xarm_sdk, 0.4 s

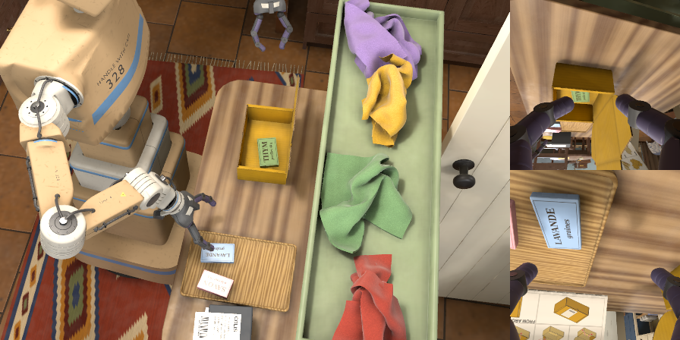R 421 -305 95, 53 14 -84, -25 97 0, 110, tips 0 -64 146, 0 63 146. L 442 256 175, 23 -53 -82, 92 40 0, 40, tips 0 28 146, 0 -28 146. Base. Camera 696 -937 1646, -12 46 -88, 97 26 1
right.set_servo_cartesian([421.5, -305.2, 95.2, 179.7, 33.1, -165.8])
right.set_gripper_position(744)
right.move_thumb(0.0, -64.0, 145.9)
right.move_index(0.0, 62.9, 146.4)
left.set_servo_cartesian([442.5, 256.2, 175.1, 179.8, 35.2, 113.4])
left.set_gripper_position(268)
left.move_thumb(0.0, 28.2, 145.9)
left.move_index(0.0, -28.1, 146.1)
base.move(0.0, 0.0, 0.0)

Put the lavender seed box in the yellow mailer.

right.set_servo_cartesian([419.3, -356.5, 82.0, 179.8, 33.0, -166.9])
right.move_index(0.0, 63.8, 146.6)
left.set_servo_cartesian([442.3, 255.7, 175.2, 179.7, 35.2, 113.4])
left.set_gripper_position(267)
left.move_index(0.0, -28.2, 146.0)
